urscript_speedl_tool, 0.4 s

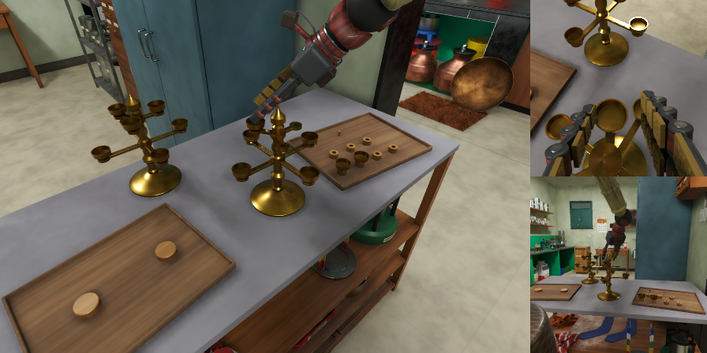R -12 311 616, -65 74 20, 28 -1 96, 50. Camera 1348, -1 63 78, 100 2 0

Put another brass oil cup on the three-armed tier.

speedl(in_tool([-0.074, 0.171, -0.059, -0.27, -0.02, 0.32]), a=5)
rq_move(159)
